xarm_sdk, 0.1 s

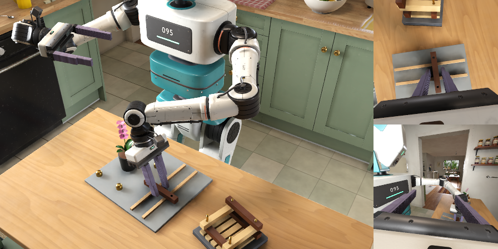R 412 -54 383, -37 93 -7, 93 35 -13, 128. L 501 245 36, 1 29 -96, 100 -5 0, 35. Base. Camera 1130 837 952, -62 -48 -61, -61 80 -1
right.set_servo_cartesian([412.1, -53.8, 382.5, -117.9, -81.3, 49.1])
right.set_gripper_position(850)
left.set_servo_cartesian([501.3, 245.3, 36.3, -180.0, -16.9, 87.1])
left.set_gripper_position(230)
base.move(0.0, 0.0, 0.0)

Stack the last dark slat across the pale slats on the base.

right.set_servo_cartesian([411.8, -53.7, 382.5, -117.8, -81.3, 49.1])
left.set_servo_cartesian([501.1, 246.3, 33.5, -180.0, -16.8, 87.1])
